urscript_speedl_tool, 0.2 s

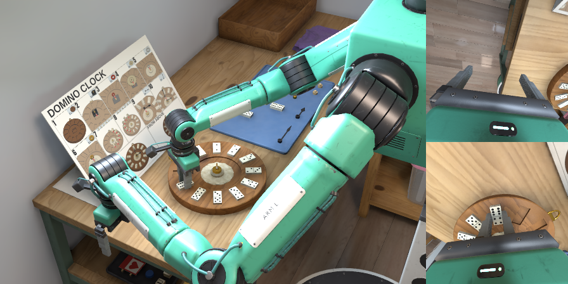R -104 1108 1156, 0 100 0, -51 0 86, 23. L -247 1034 894, 0 100 0, 49 0 87, 110. Base. Camera 1155, -1 64 77, 100 2 0

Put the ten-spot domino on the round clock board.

speedl(in_tool([0.000, 0.000, 0.010, 0.00, 0.00, 0.00]), a=5) # right
rq_move(220) # right
speedl(in_tool([0.000, 0.000, 0.000, 0.00, 0.00, 0.00]), a=5) # left
rq_move(0) # left
set_base([0.000, 0.000, 0.00])
